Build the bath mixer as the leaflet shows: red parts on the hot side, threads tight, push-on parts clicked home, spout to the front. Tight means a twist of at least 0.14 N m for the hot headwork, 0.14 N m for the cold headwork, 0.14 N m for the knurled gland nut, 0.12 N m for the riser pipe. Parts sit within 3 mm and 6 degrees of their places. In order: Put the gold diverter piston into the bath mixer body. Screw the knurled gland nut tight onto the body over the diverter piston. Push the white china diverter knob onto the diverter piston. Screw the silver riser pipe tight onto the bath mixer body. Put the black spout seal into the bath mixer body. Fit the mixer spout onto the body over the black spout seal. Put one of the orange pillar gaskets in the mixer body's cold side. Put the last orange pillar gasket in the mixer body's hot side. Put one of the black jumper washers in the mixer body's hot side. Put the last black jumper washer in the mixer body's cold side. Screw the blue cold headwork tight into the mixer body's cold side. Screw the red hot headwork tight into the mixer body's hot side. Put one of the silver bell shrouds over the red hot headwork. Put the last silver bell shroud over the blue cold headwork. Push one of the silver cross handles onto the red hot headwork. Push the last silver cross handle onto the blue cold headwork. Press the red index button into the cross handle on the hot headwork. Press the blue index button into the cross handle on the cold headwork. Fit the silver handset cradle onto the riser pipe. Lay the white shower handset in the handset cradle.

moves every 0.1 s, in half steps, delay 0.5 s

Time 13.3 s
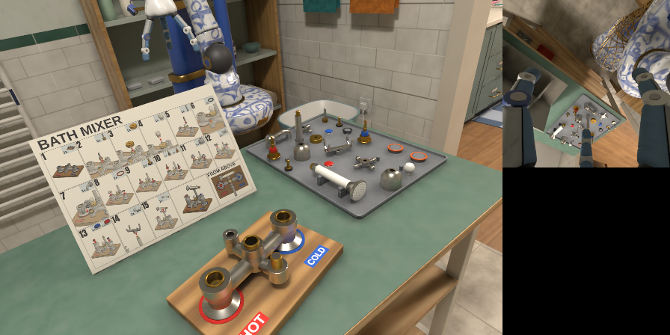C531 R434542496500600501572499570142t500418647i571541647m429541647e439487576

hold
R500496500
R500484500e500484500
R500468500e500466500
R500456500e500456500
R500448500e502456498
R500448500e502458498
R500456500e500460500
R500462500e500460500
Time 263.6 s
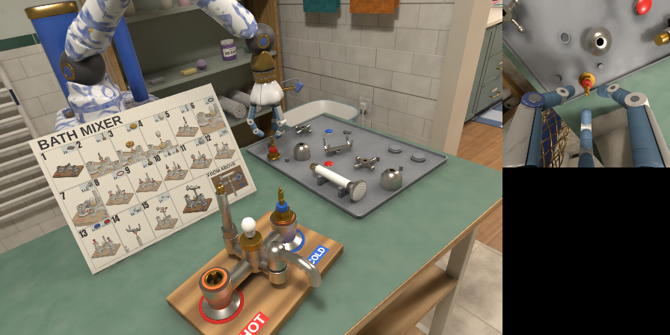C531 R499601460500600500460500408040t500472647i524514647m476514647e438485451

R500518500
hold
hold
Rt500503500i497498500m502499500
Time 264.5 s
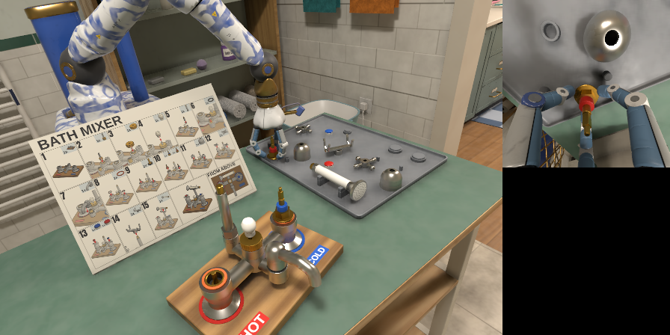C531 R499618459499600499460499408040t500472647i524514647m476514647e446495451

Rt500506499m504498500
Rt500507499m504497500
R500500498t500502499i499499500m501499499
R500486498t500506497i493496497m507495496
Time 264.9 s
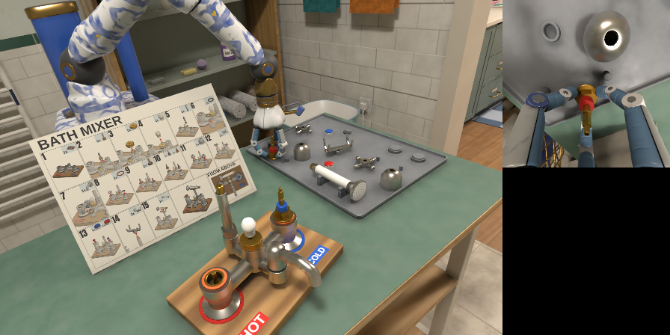C531 R499617459499600499460499408032t500477647i521512647m479512647e446495451

R500472498t500510495i487492494m513492492
R500464500t500511495i486492494m514492493
R500468500t500508496i490494495m510495495
R500480498
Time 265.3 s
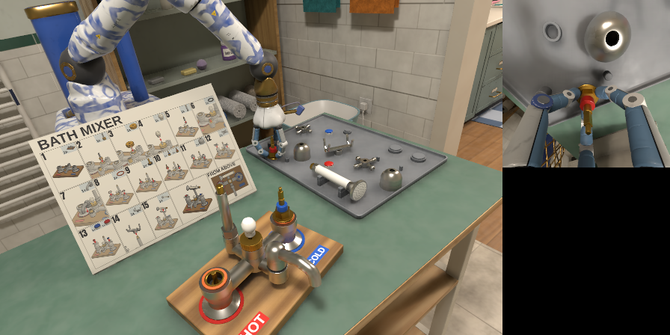C531 R499617460499600499460499408026t500482647i521512647m482511647e445495451

Rt500509496i488494495m511494495
R500498500t500510495i487493493m513493493
Rt500511495i485492493m514492493
R499496496
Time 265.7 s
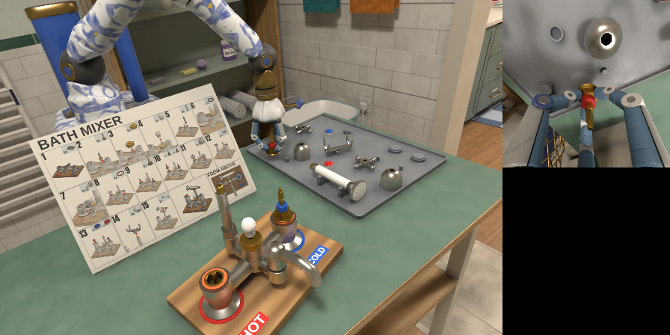C531 R499612460499600499460499408021t500484646i519511646m484509645e443492451

R497488476500498500500
R494478450
R492468424500498498500
R490460404500496498500e463484449
R489458396500494498500
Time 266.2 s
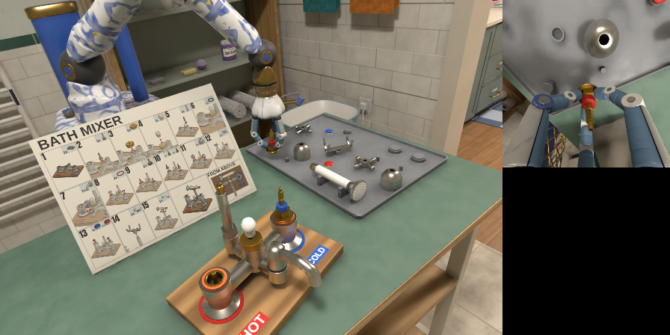C531 R499610459499600499460499408021t500484646i519511646m484509646e442490451

R490456394
R491456398500496500500
R491458396500494500500
R488458394
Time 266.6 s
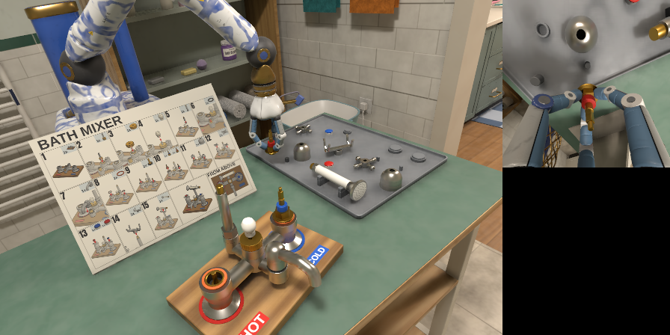C531 R498606449499600499461499408021t500484646i518511646m484509646e439488447

R489458398498496498500
R487456399498496498500
R485456397498496498500i486491493e475512460
R483458397498496498500
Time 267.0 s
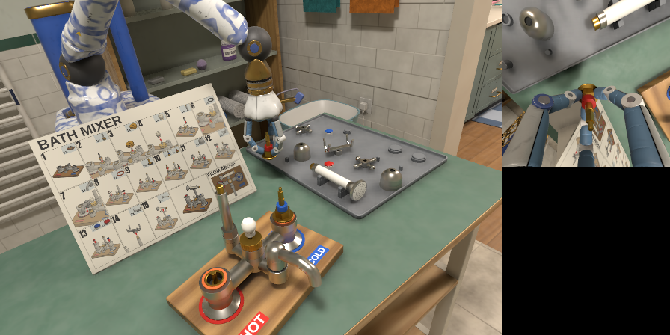C531 R496597427500600499464500407021t500484646i518511646m484509646e431486436

R481458398500496500500
R479456400500494500500
R477458399
R473458401498496498500
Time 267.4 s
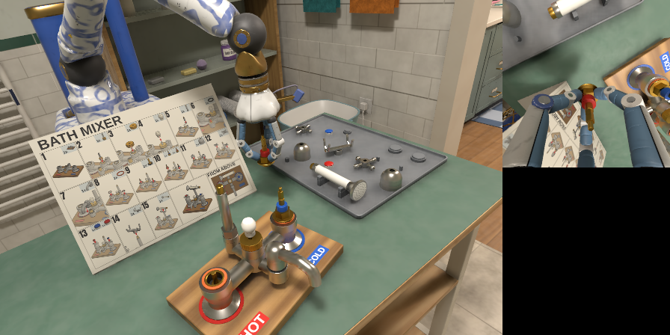C531 R493587404502600499468500405021t500484646i518511646m484509646e425486428

R467456401498496498500
R461458402498496498500
R456460407498496498500
R452468408498496498500
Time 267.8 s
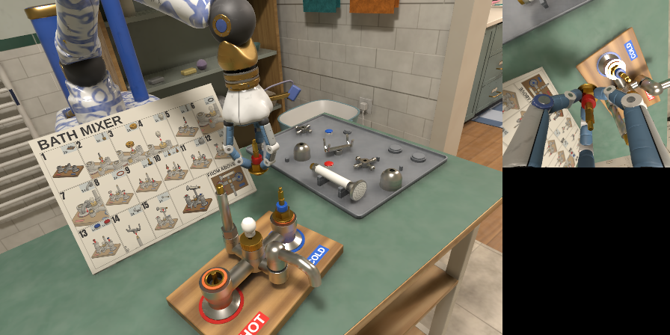C531 R489578382502600499471500404021t500484646i519511646m485509646e420490420

R446484407498496498500
R453524420496496499500
R462562436496496499500
R478588462
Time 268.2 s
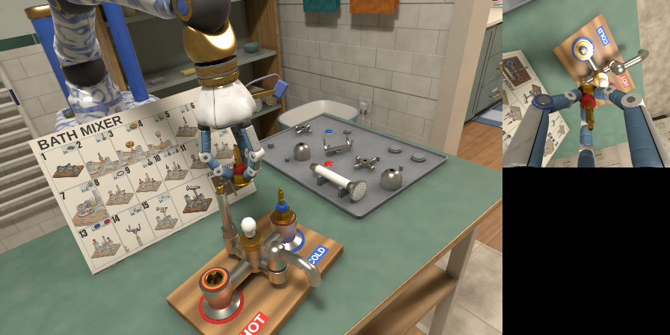C531 R482569360503600499474500403021t500484646i519511646m485509646e418496413

R492598483500500502500
R499586496502500502500
R500562500
R498530500
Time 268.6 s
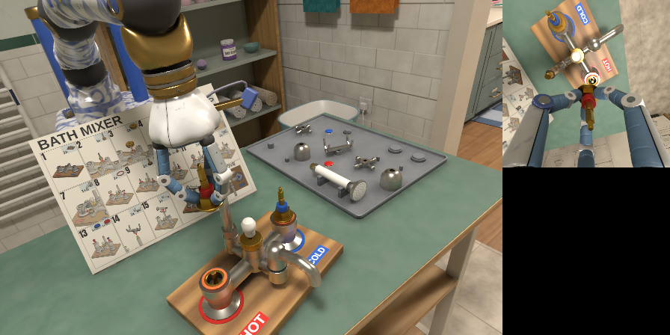C531 R471567341505600498477499403021t500484646i519511646m485509646e417507406

hold
hold
hold
hold
